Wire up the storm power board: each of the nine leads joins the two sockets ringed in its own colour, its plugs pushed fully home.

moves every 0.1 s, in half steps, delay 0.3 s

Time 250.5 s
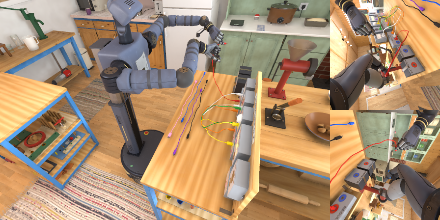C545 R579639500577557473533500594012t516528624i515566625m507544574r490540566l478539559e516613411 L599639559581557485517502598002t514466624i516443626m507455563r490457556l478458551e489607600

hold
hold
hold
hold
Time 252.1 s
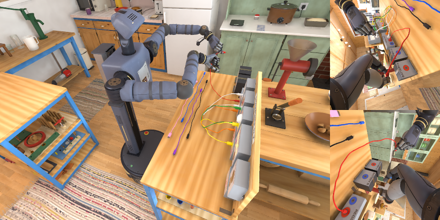C545 R580657498577558473533500594012t516528624i515566625m507544574r490540566l478539559e516629411 L600656557581557484518502598002t514466624i516443626m507455563r490457556l478458551e490623600

R500524500e500530500 L498524500e498536500
hold
hold
hold
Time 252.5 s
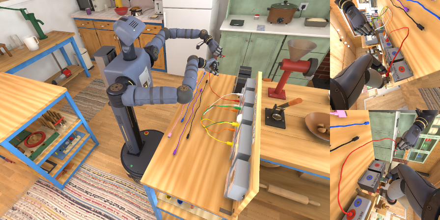C545 R580664498577558473533500594012t516528624i515566625m507544574r490540566l478539559e516636411 L600664557581557484518502598002t514466624i516443626m507455563r490457556l478458551e490630600

R498502498
hold
R505502503 L503502493500504500500
R520504518500504500500 L508498474500514500500
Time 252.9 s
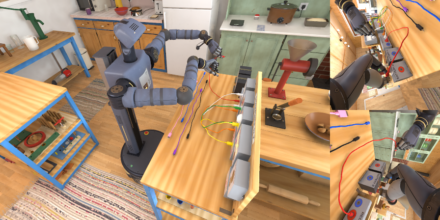C545 R580664498577557473533500594012t516528624i515566625m507544574r490540566l478539559e516638411 L600664557581557484518502598002t514466624i516443626m507455563r490457556l478458551e490633600

R535512529500506500500 L517504455502524500500
R541542526500506500500 L525534449502524500500
R538572512 L530562450502522502500
R528586498 L525582464502514502500e536552467
